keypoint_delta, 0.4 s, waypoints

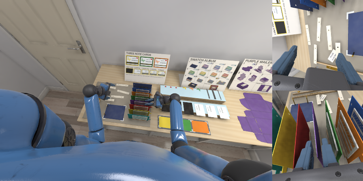R 89 750 363, -81 57 13, 13 -5 99, 23. L -196 654 413, 26 82 51, -37 57 -73, 94. Base. Head 11 57. Camera 860, 0 84 54, 100 0 0

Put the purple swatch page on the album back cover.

R500500500503499523497501478 L500500500 B500500500 E500500
